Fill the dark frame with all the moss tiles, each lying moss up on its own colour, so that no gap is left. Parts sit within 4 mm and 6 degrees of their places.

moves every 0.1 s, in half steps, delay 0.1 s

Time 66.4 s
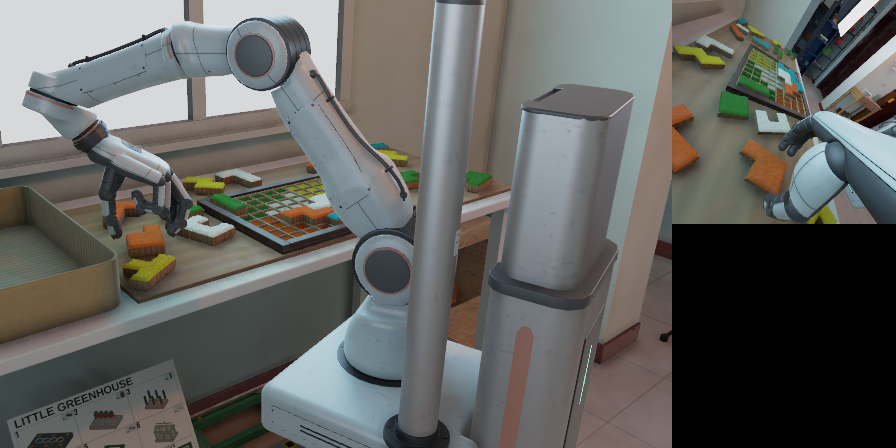C522 R414627553500600500594500533078t522517677i534616678m509617678r486557594l470556585e477535504

R502522499t500504500i500495500m500495500
R502514499t500504500i500495500m500495500
R503508501t500504500i500495500m500495500
Rt500499500i500499500m499500500
R502498499t500507499i499497499m500498499r500501498l500500499
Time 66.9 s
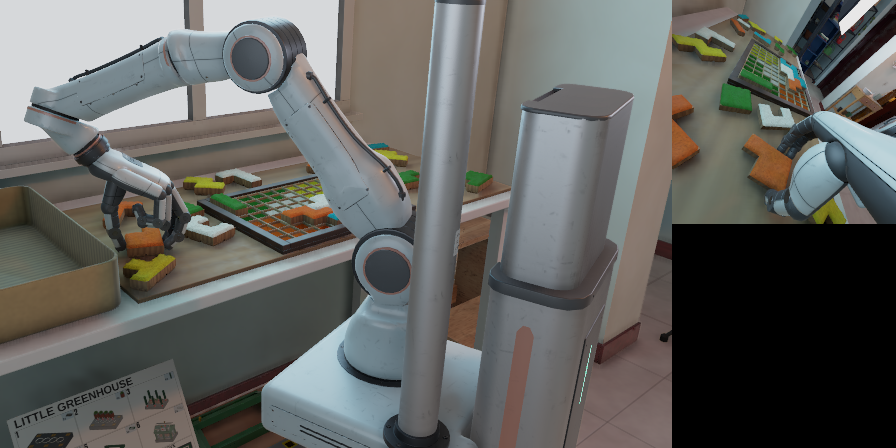C522 R414633553500600500594500533066t522522677i534609678m509609678r486557594l470556585e476536504

R502490499t501516498i499494499m500494498r500500496l501500496
R502476499t501521497i499491499m500491498r500500496l501501496
R503448501r500500496l501501496
R503430501t501520497i499489499m500490498r500500496l501501496
R502440499r500501496
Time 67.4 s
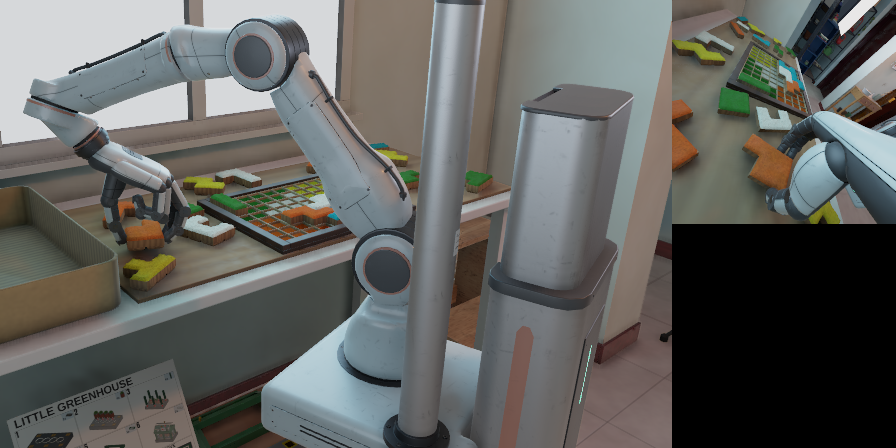C522 R414627553500600500594500533064t521524676i534609678m509609677r486557589l470556580e478535504

R502464499r500501496l500501497
R502484499r500501496l500501497
hold
Rr500501496l500501497
hold
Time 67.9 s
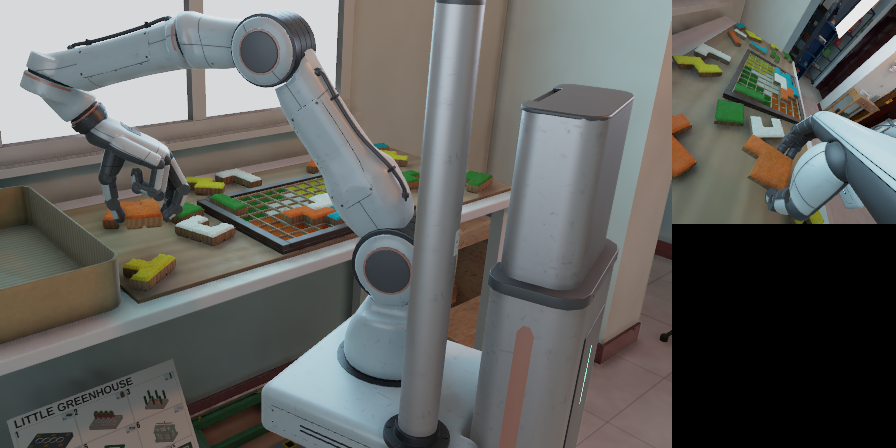C522 R414618553500600500594500533063t521524676i534608678m509608677r486558583l470558575e479533503

R503498501
R515490505500506500500r499502498l500501499
R530482512500514500500
R550486519500522500500
R567494523500530500500
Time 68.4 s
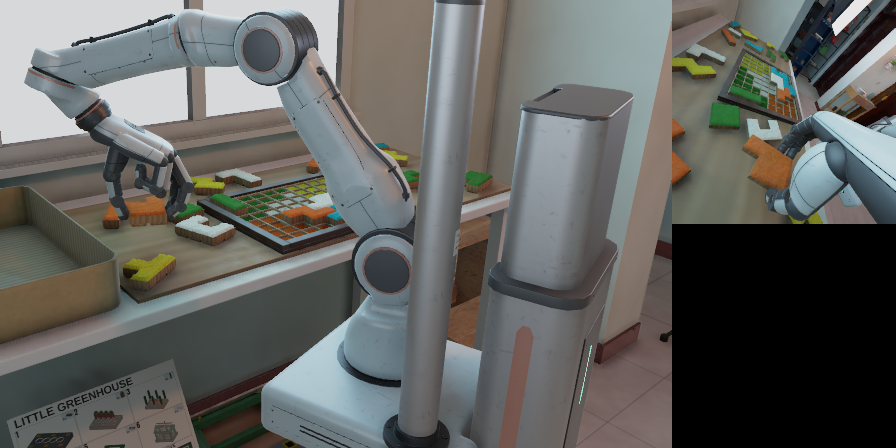C522 R417616554500600500596500528063t521524676i534608678m509608677r486560580l469559573e481532503

R574498525500534500500
R575498527500534500500
R577498526499536498500
R577498526499536498500
R576498524499536498500
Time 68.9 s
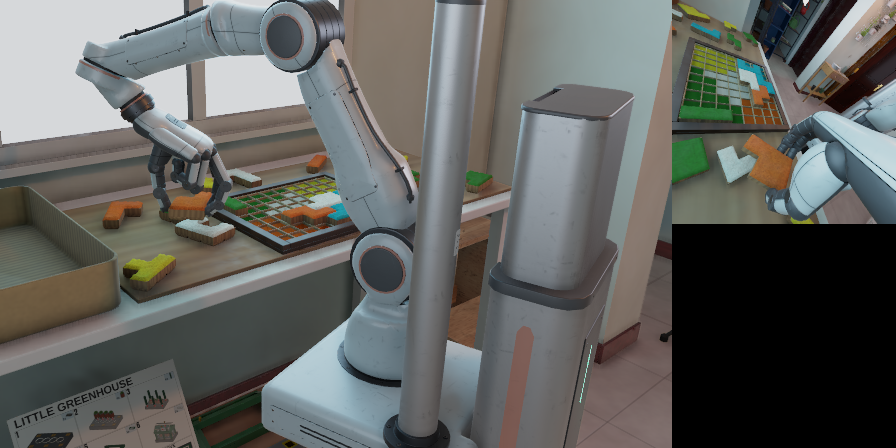C522 R436616561499600500600501497063t521524676i534608678m509608677r486560580l469560573e490528507

R577498526499536498500
R574498525499534498500
R577500526499534498500
R577500526499536498500
R575498527499536498500
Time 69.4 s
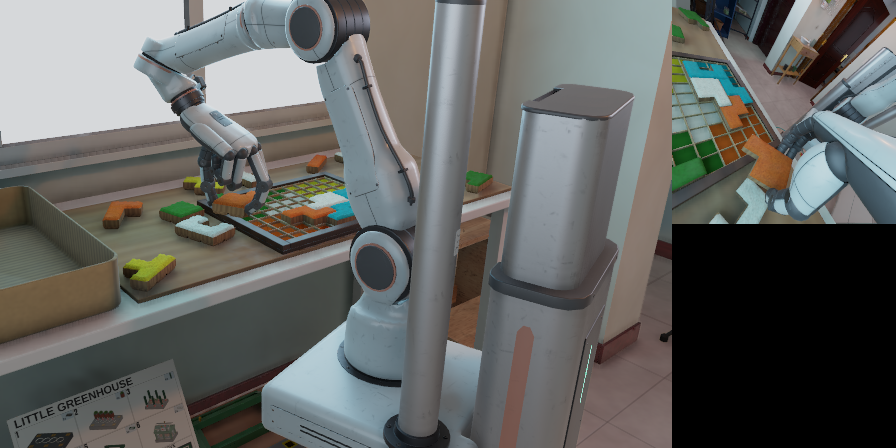C522 R456616568499600499593501464063t521524676i534608678m509608677r486560580l469560573e499525510

R574498525499534498500
R574500525501534497500
R574508525502534499500
R571516522500532500500
R554520517499524498500
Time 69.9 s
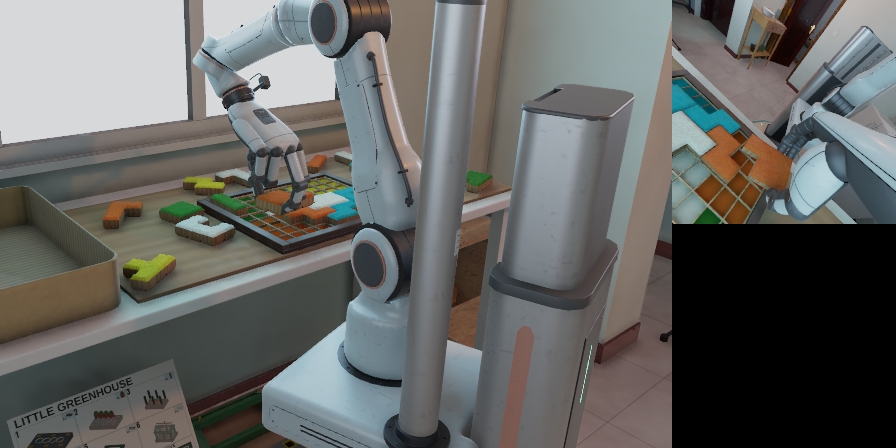C522 R476617575499600500576501435063t521524676i534608678m509608677r486560580l469560573e507524514

R534518510499516498500
R517516504
R507512502502502499500
R502510499
R502506499
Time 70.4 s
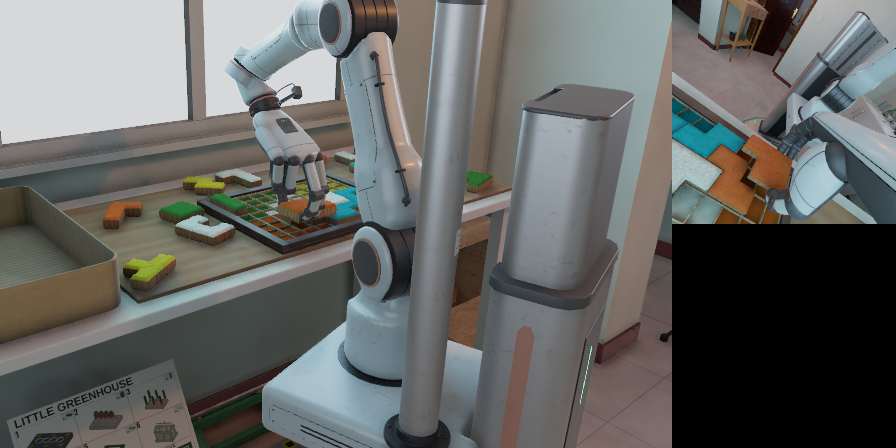C522 R485622578499600499567500425063t521524676i534608678m509608677r486560580l469560573e509524516

R499502498
hold
hold
R502498499
hold
R500500500500502500500
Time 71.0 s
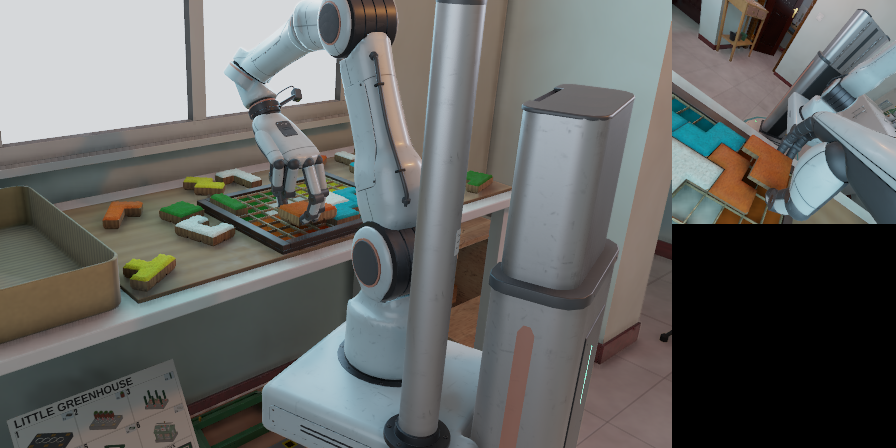C522 R485623578500600500567500425063t521524676i534608678m509608677r486560580l469560573e509524517

R499502498500504500500
R499508498500504500500
R500514500
R500520504
R500524506
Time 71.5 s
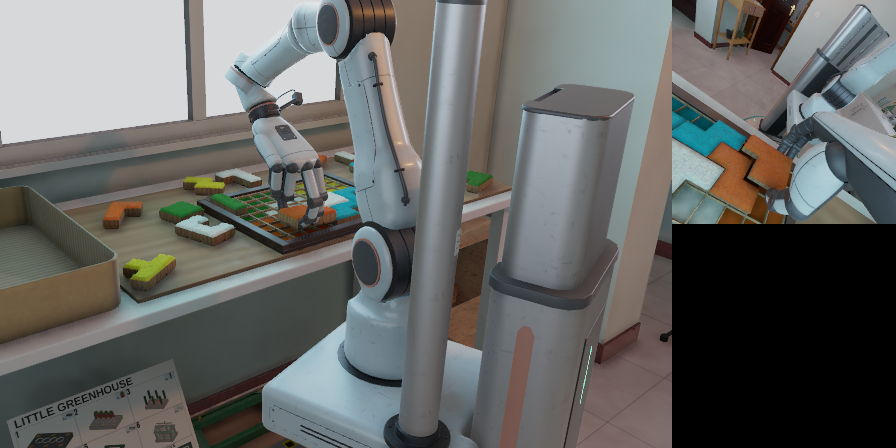C522 R484626579500600500565500424063t521524676i534608678m509608677r486560580l469560573e509525518

R501518504
R502510499t502515498i500492499m499493499r500501500
R501506497t501505500i500497500m500498500
Rt500499500i500501500m500501500r500499500
R502500499i500501500m500501500r500499500
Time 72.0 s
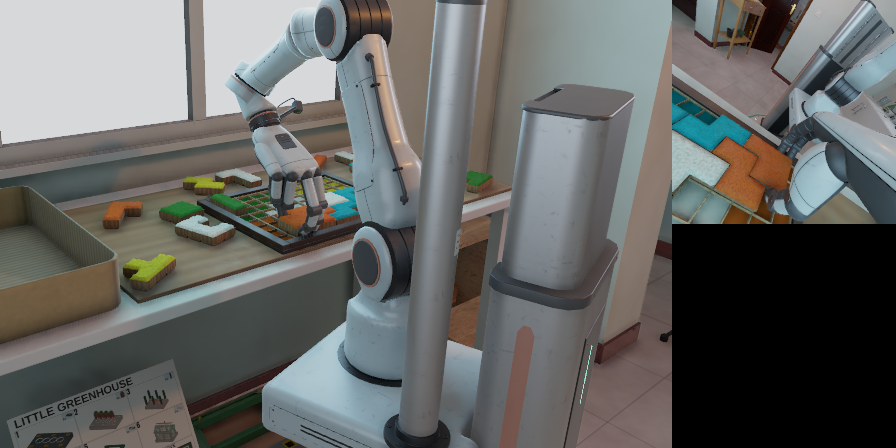C522 R484630579500600500565500424065t522523677i534608678m509609678r486560580l469560573e508526520

Rt500499500i500502500m500502500
Rt500498500i500503500m500502500
Rt500496500i500507500m500505500r500500502l500499502
Ri500507500r500497504l500500504
Ri500506500r500498508l500498505
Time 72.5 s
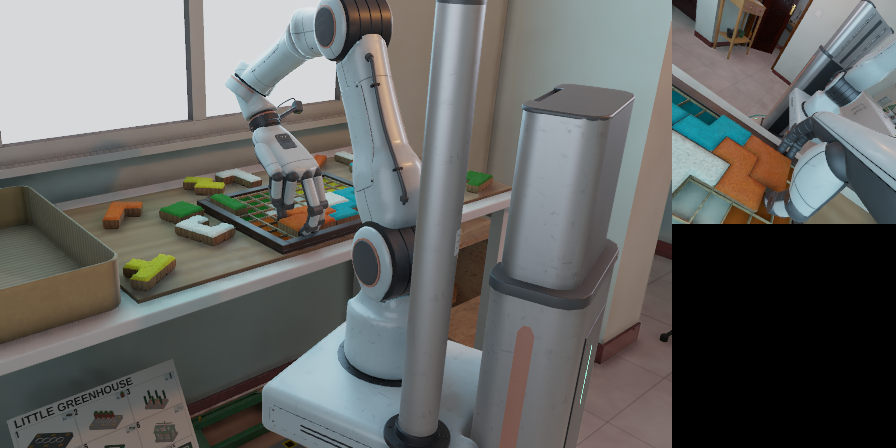C522 R484630579500600499565500424073t521519677i534613678m509613678r486559581l468559574e508526520

R499494498i500504500r500499506l501497508
R499482498r500500504
R496466495500498500500i500499500r500500503l501498504
R490456491500496500500t500499500i500499500m500501500r500500503l501500502
R477456481500494500500t500498500i499500500m500503500r500500503l501500502
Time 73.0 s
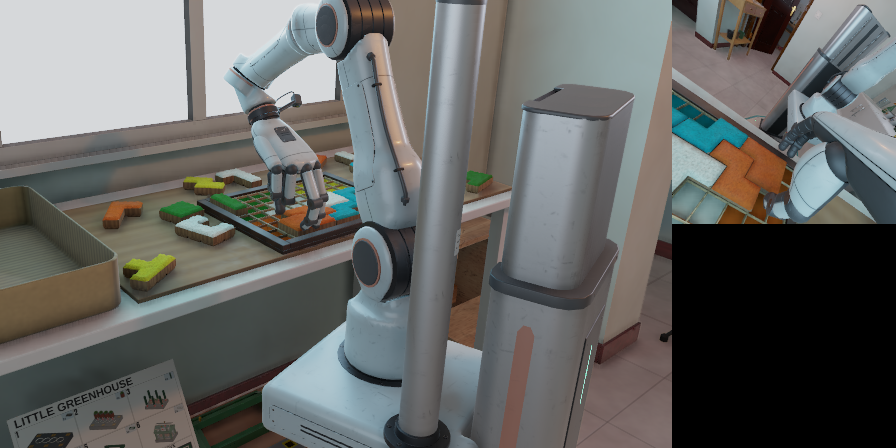C522 R484625579500600499566500425078t521517677i534617678m509615678r486557589l469556582e508525518

R464462469500490500500i500501500r500500503
R448470456500486500500r500500503
R436478446500484500500l500500501
R429486440500482500500
R426492437500480500500
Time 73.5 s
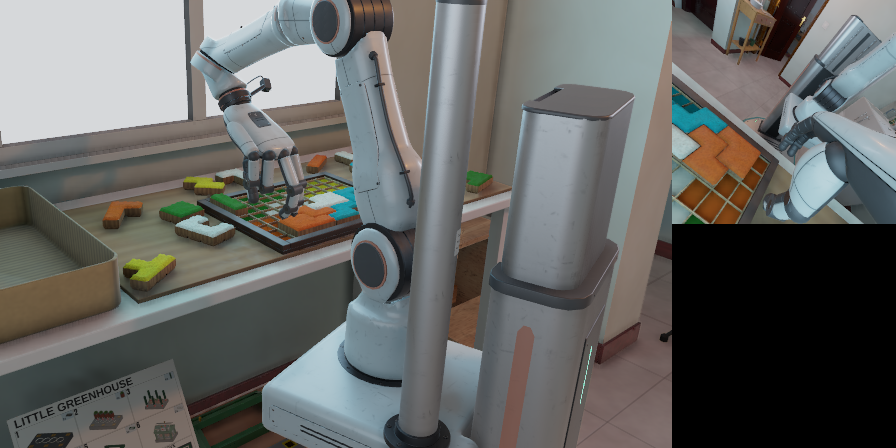C522 R470616568500600500574500433081t521516677i534618678m509618678r486557593l470556585e507523512

R426498437498480501500
R424500437498480501500
R424500437498480501500
R425500439499482503500
R424500437499482503500
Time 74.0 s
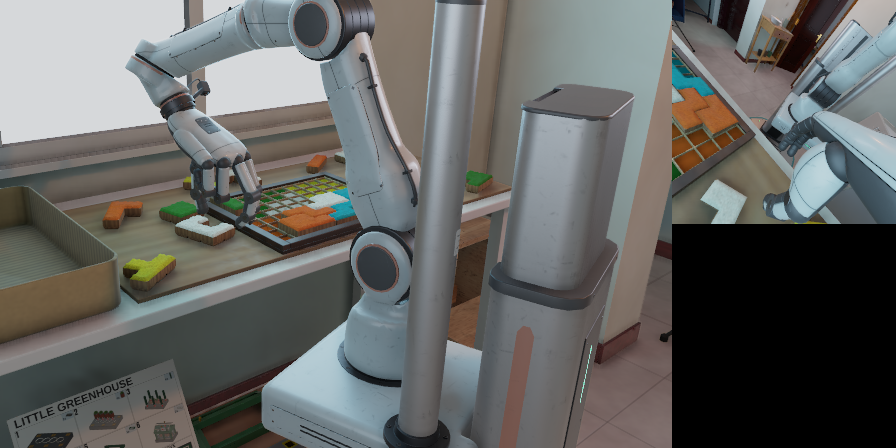C522 R449616550501600500586499449081t521516677i534618678m509618678r486557594l470556585e500524506

R426498437499480503500
R427504439499480503500
R427514440499482503500
R434524446499482503500
R442526452499484503500
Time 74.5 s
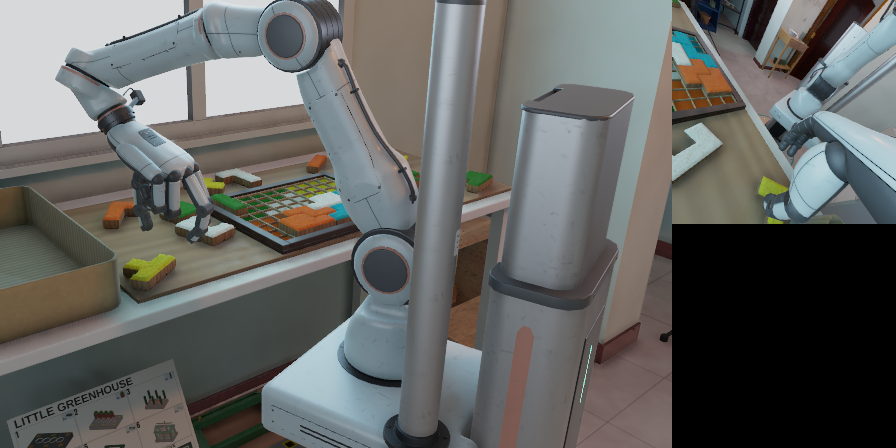C522 R429618533501600500594499465081t521516677i534618678m509618678r486557594l470556585e489528502

R456526464499488503500
R472526477499492503500
R485520489
R494512496499498503500
R500506500
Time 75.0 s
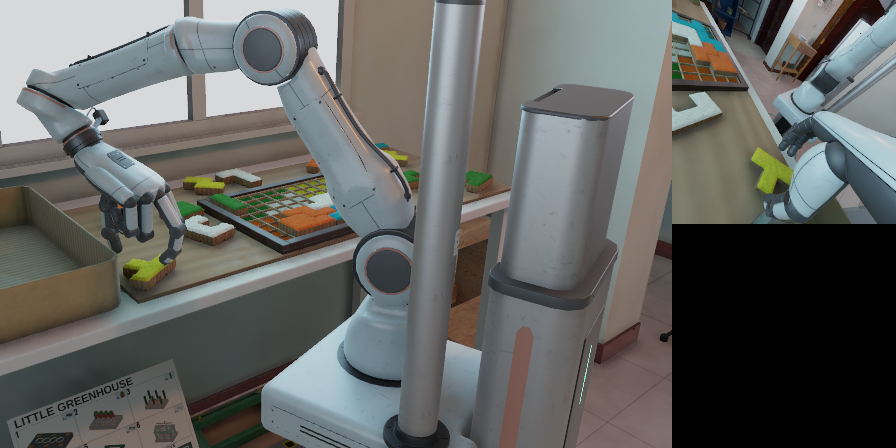C522 R419625526501600500596499473081t521516677i534618678m509618678r486557594l470556585e480532500

R503502501
hold
hold
R503512501t500504500i500497500m500497500
R503526501t500505500i500495500m500495500
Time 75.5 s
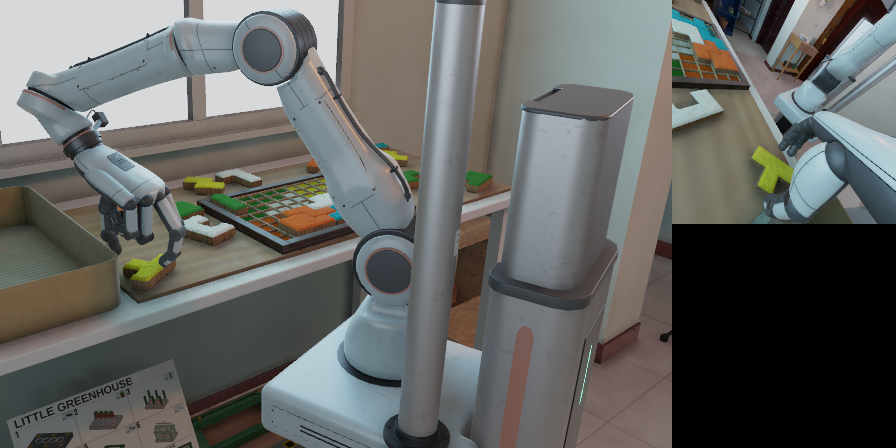C522 R419626526500600500597500474081t521516677i534618678m509618678r486557594l470556585e480532500

R503530501t500505500i500495500
R502522499t500504500i500495500m500495500
R503512501t500504500i500495500m500495500
R503506501t500504500i500495500m500495500
Rt500504500i500495500m500495500
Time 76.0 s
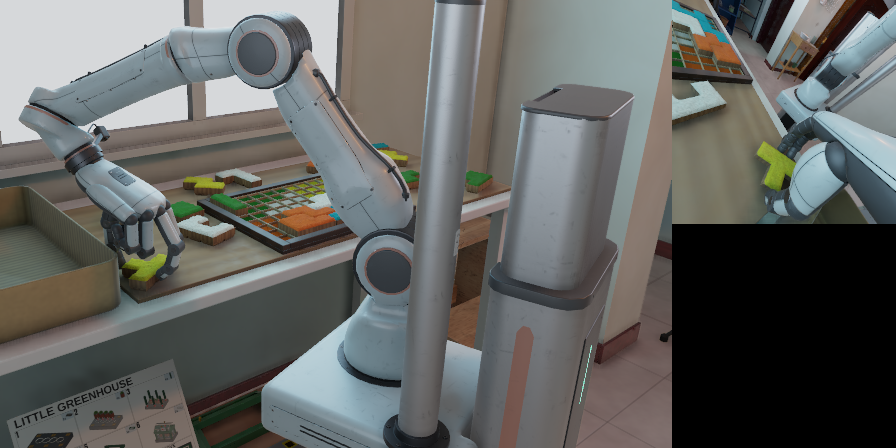C522 R419632526501600500597499474067t522522677i534610678m509610678r486557594l470556585e478533501

Ri500498500m500499500l501500499
R502490499t500512499i499496500m500496499r500501496l501500497
R502476499t501520497i499493499m500493498r500500496l501500496
R502450499t501520497i499491499m500492498r500500496
R504430500t502521496i499488498m500489497r500500496l501501496
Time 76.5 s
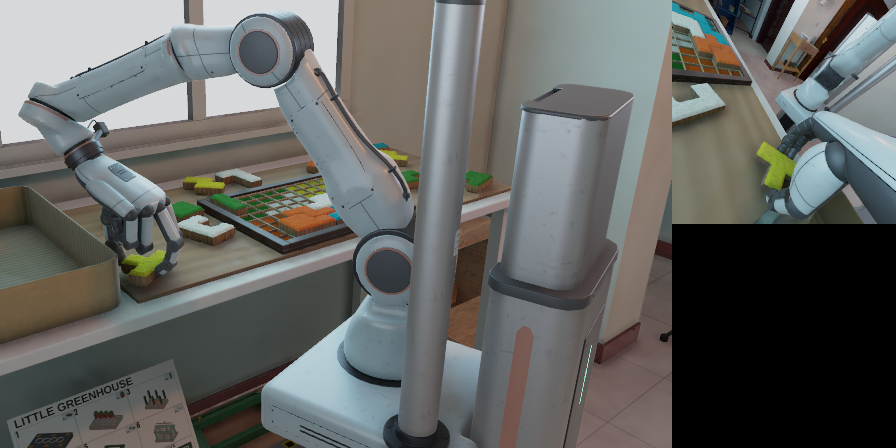C522 R419629526500600499597499474064t521524677i533609678m509609678r486557590l470556582e479533501

R503438501r500500496
R503464501t501520497r500501496l501501497
R502484499t501521497m499489498r499501496l500501497
R502494499
Rr499501496l500501497
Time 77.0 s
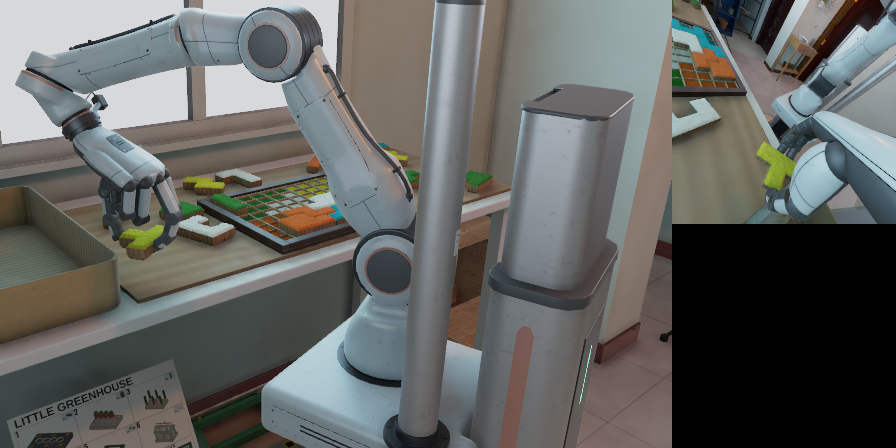C522 R419618526500600499597500474063t521524677i534608678m509608678r486558584l470558577e482531500

hold
R503498503r500501497l500501497
R510490513500496500500
R518484525500492500500r500502498l500501498
R531486541500486500500
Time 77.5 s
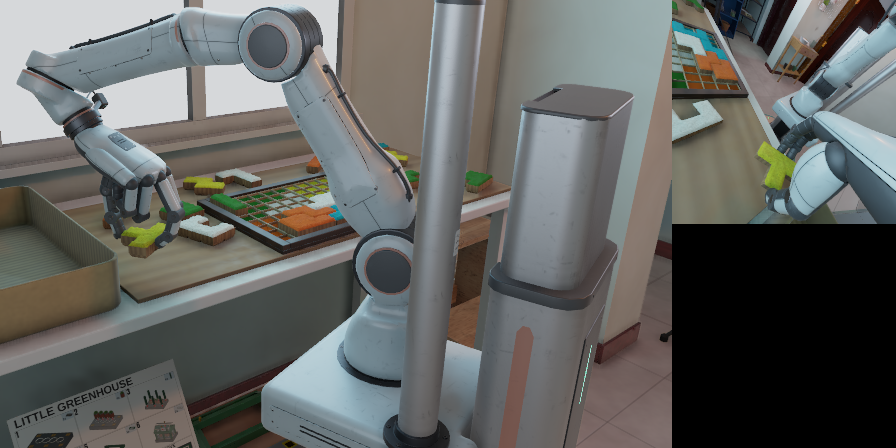C522 R420617528500600499597499476063t521524677i533608678m509608678r486559580l469559573e482531500

R540496559500480500500
R548498574500476500500
R554498582500472500500
R557498585502472499500
R557498585502472499500
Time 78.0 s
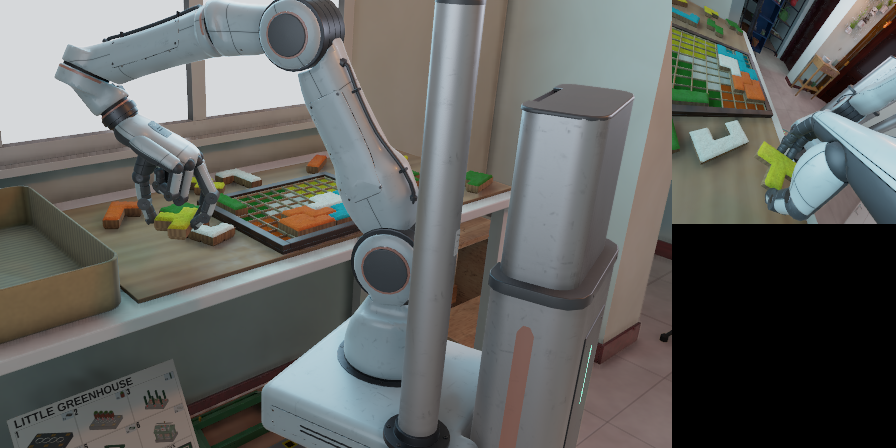C522 R432616546500600498600500497063t521524677i533608678m509608678r486560579l469560572e489527502

R557498585502470499500
R558498587502470499500
R555498586504472499500
R555498586504472499500
R557498585502472499500
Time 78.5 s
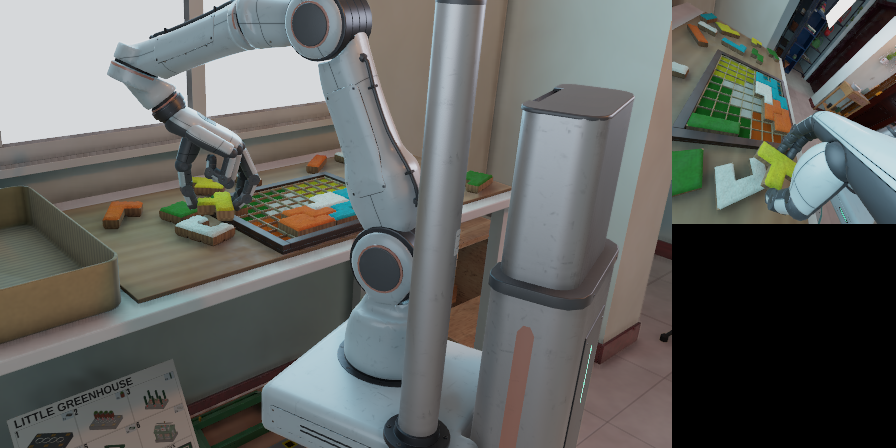C522 R447616570500600498597501525063t521524677i533608678m509608678r486560579l469560572e499524504

R557496585502470499500
R557498585504470500500
R555498586504472500500
R554498584504472499500
R553498580504472499500
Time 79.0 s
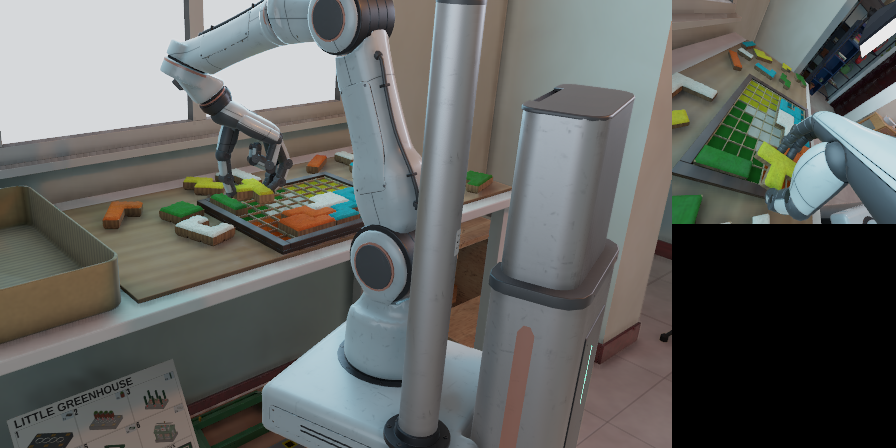C522 R462616593500600498586501550063t521524677i533608678m509608678r486560579l469560572e507521505

R547496572504476500500
R539498562504480500500
R528508543503486501500
R519516527503492501500
R510512513504496499500
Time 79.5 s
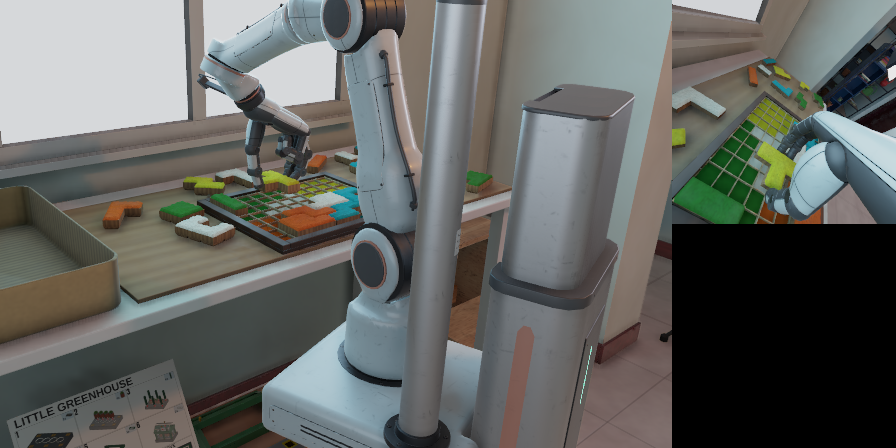C522 R472617610500600498575502566063t521524677i533608678m509608678r486560579l469560572e511521507

hold
hold
hold
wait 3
R499498498
hold
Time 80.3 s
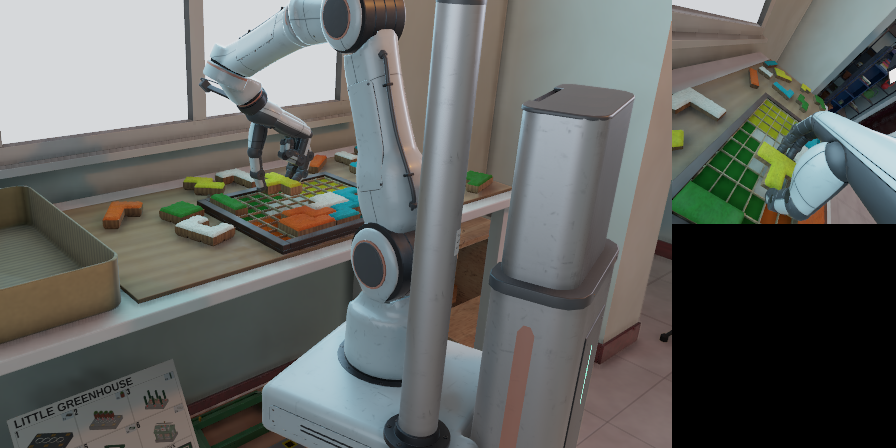C522 R473619611501600500575500567063t521524677i533608678m509608678r486560579l469560572e511521508

hold
hold
B499497500
B496488500
B492474500
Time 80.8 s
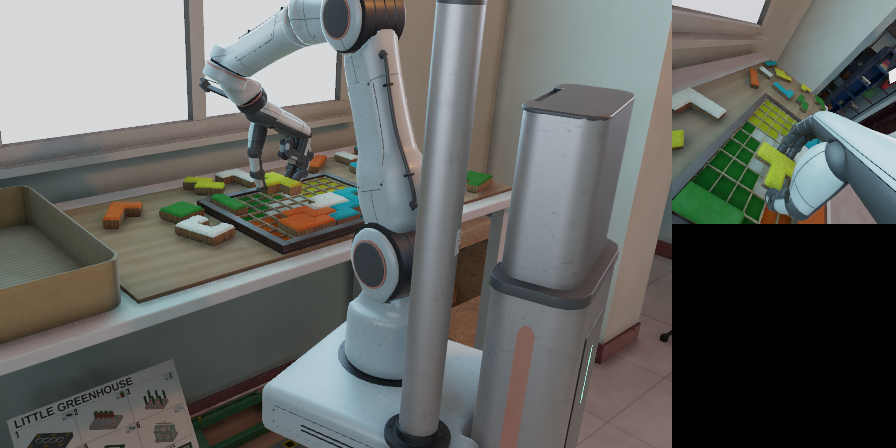C522 R473618611501600500575500567063t521524677i533608678m509608678r486560579l469560572e511521508

B488461500
B485452500
B483446500
B482443500
B482443500
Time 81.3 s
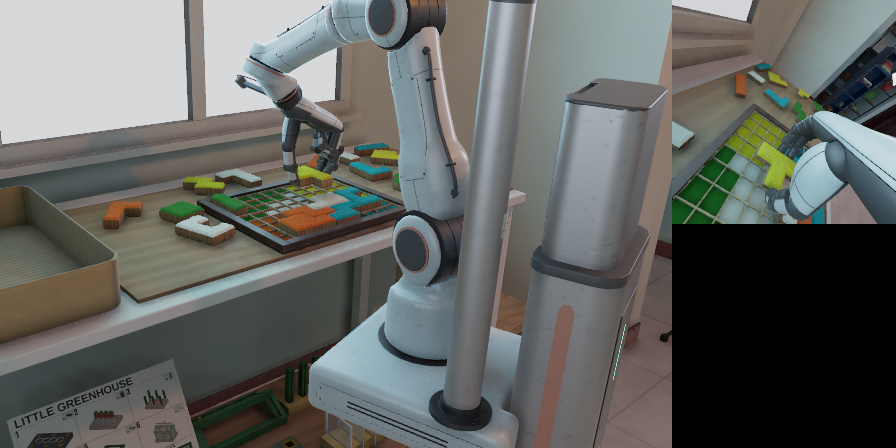C522 R492618628501600500575500567063t521524677i533608678m509608678r486560579l469560572e528521522

B483448500
B486455500
B489465500
B493477500
B497490500
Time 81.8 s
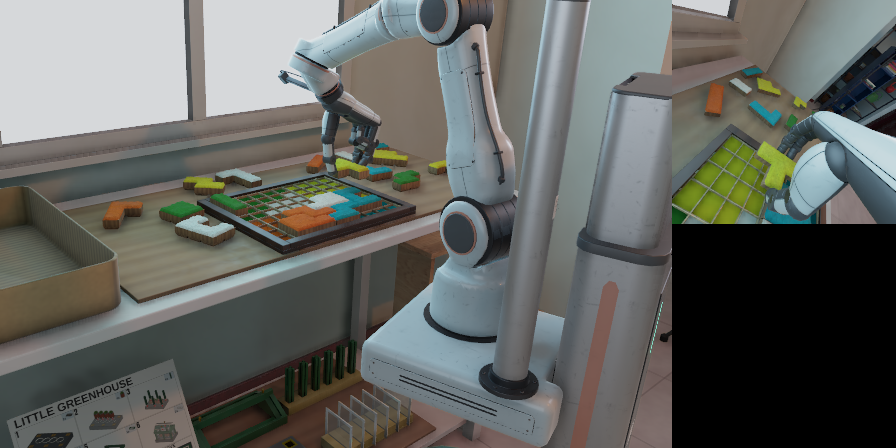C522 R512619645500600499575500567063t521524677i533608678m509608678r486560579l469560572e549521541

hold
R499498496
hold
hold
R501508497
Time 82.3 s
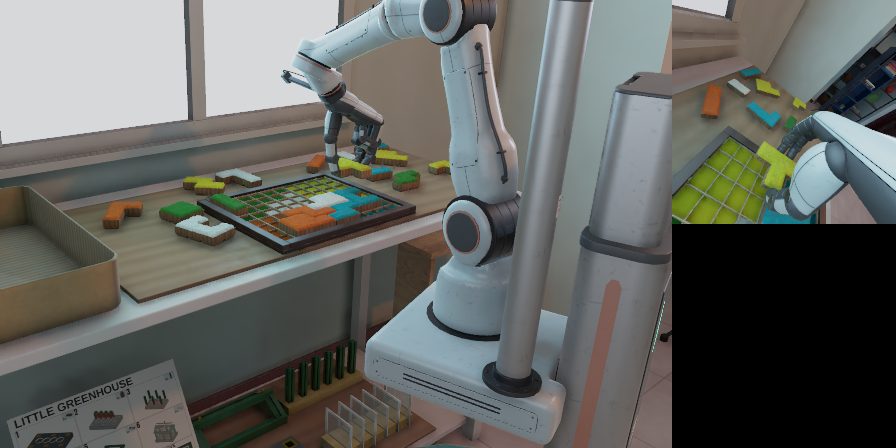C522 R513618645501600500575500567063t521524677i533608678m509608678r486560579l469560572e551521542

R501518497
R501528497
R501532497
R502532495
R501526491
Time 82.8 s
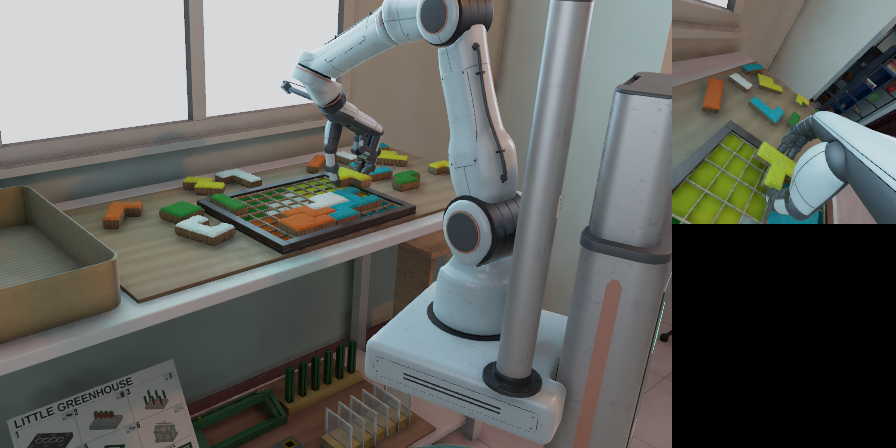C522 R513625645501600499575500567063t521524677i533608678m509608678r486560579l469560572e550522544

R500520494
R500512496
R499506498
R500504500t501516498i500492499m500492498r500501500
R503502501t500505500i500497500m500497500
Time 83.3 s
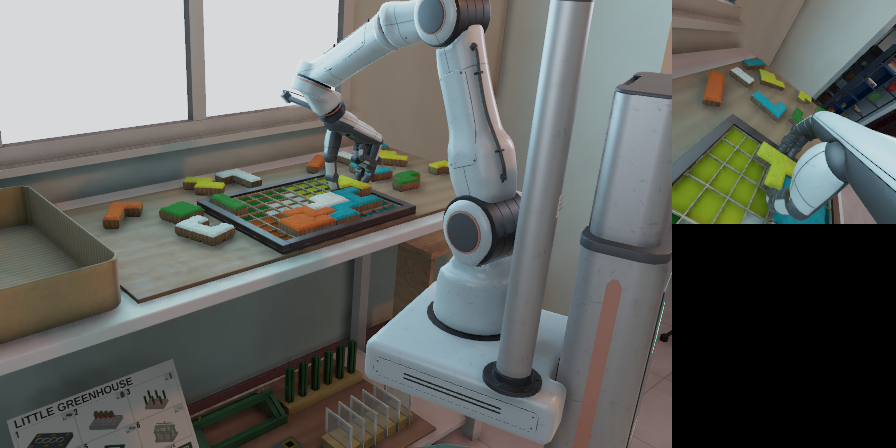C522 R513630644501600500575500567063t521524677i533608678m509608678r486560579l469560572e549522545

R504500500t500499500i500501500m500501500r500499500
R504500500t500499500i500502500r500499500
Rt500499500i500503500m500502500
Rt500499500i500503500m500503500
Rt500496500i500507500m500506500r500500502l500499502
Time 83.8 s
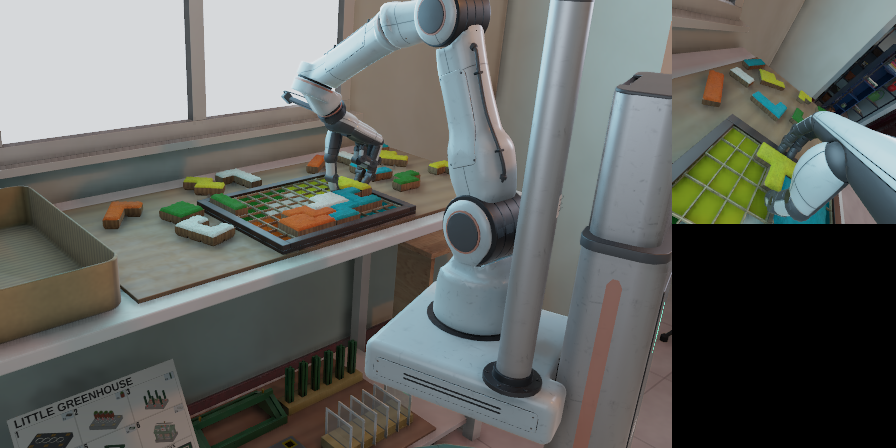C522 R513630644501600500575500567068t521521677i534610678m509610678r486560580l469560572e549522545

Ri500507500m500507500r500499502
Ri500506500m500506500r500498508l501497507
R500492500t501499500r500499506l501498504
R500482500r500499504l501498508
R494466500i500499500m500499500r500500503
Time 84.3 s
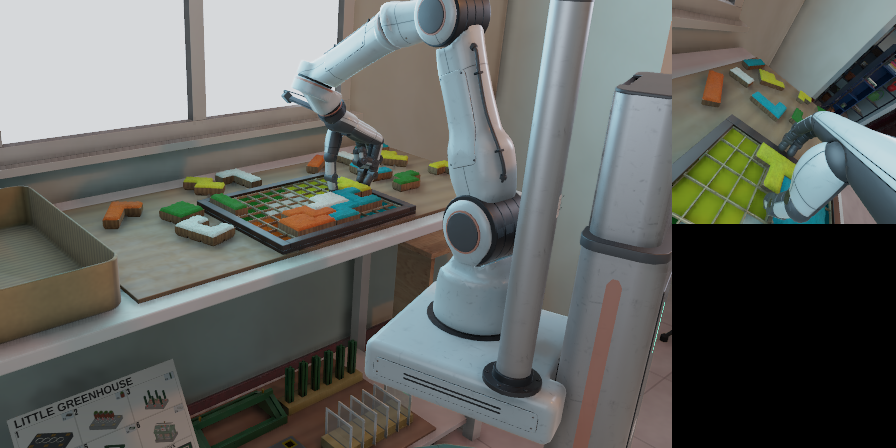C522 R513629645501600500575500567079t521517677i534617678m509618678r486558587l469557578e549522545

R488456503t500501500i500499500m500499500r499499507l501499506
R471456507t500507500i500494500m500494500
R451462513t500512500i500489500m500489500
R430468519500498500500t500511500i500488500m500488500r500500501
R414476523500496500500t500510500i500489500m500488500
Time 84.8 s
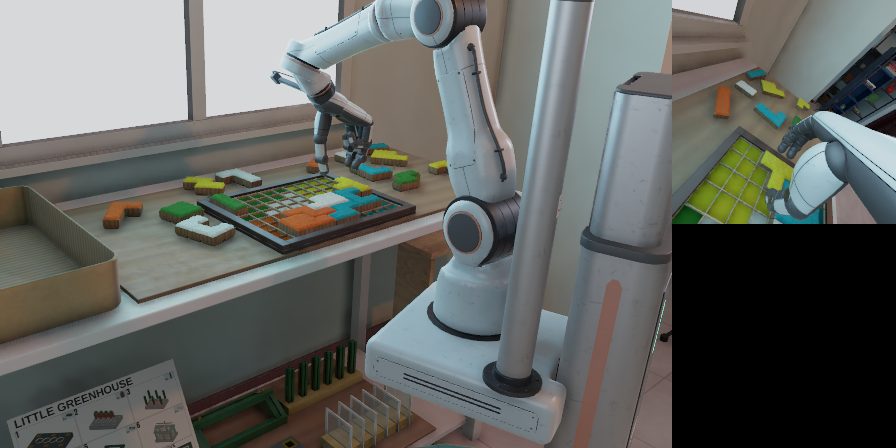C522 R505618647501600500575500567062t522525677i534609678m509609678r486557594l470555585e548523545

R402486525t500503499i500498499m500498499r500500499l500500499
R397496527501496502500t500499500i500498500m500498500r500500501l501500500
R397500527501496502500t500499500m500499500r500500501l501500500
R399500527501496502500t500507499i500495500m500494499r500501498l500500498
R399504527501496502500t500502500i500498500m500498500r500501500l500501500
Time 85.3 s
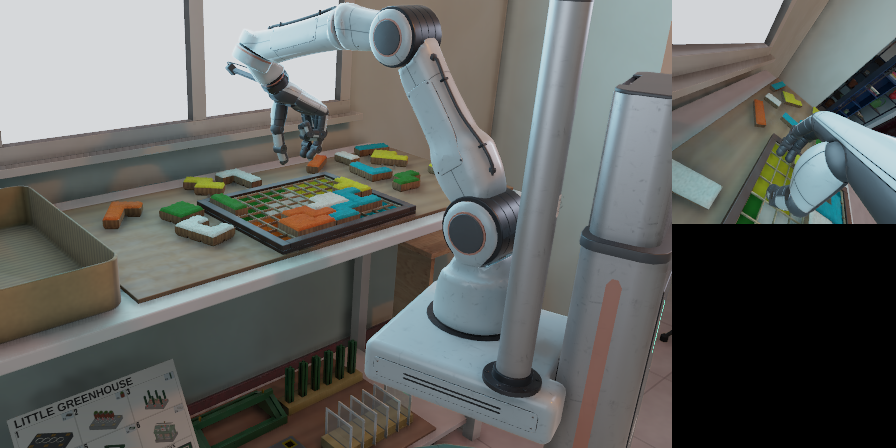C522 R478616654501600499573499569051t522530677i534602678m509602678r486557594l470555585e532533556

R403514527501496502500t500504500i500498500m500498500r500500499
R411524524501496504500t500509498i499495499m500496499r500500497l501501498
R421528522501496504500t500499500i500500501m500501500r500500501l500499500
R438526518i500501501l500499501
R460524513501498502500i500503500m500503501
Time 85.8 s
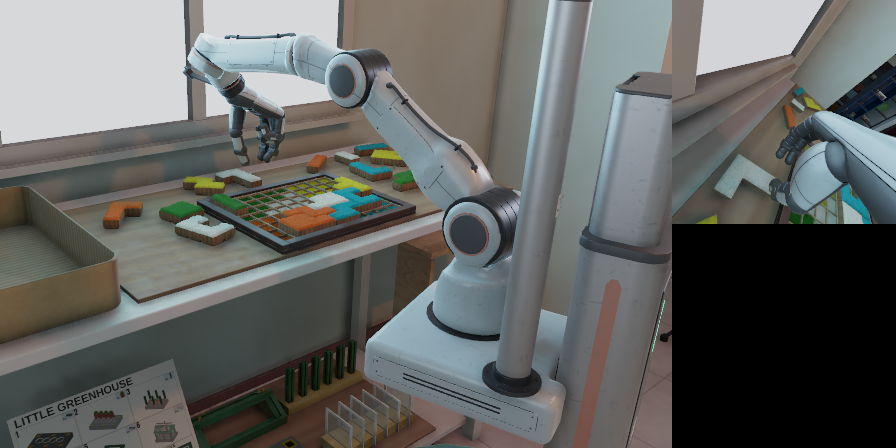C522 R453621660501600499570500571040t522537676i533598678m509598677r486557592l470556583e514554567

R480520508
R491514504
R498506501
hold
hold
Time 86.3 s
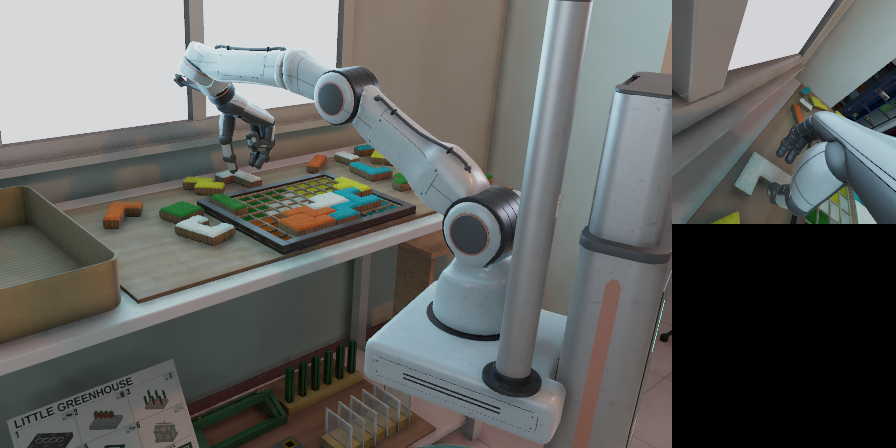C522 R448626662501600499570500571046t521533676i533600678m509600678r486557594l469555585e509562569

R502500499t500501500i500501500
R502516499t500505500i500497500m500495500
R500530500
R500532500t500504500m500495500
R501524497t500503500i500497500m500495500
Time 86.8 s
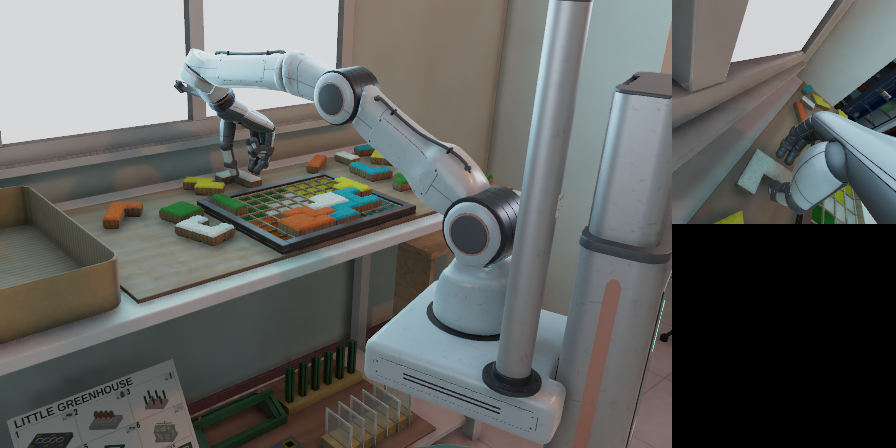C522 R448630662500600499570500572039t522537676i533598678m509596678r486557594l469555585e509562569

R501514497t500503500i500497500m500495500
R502506499t500503500i500497500m500495500
Rt500503500i500497500m500499500
Rt500499500i500497500m500501500
Ri500497500
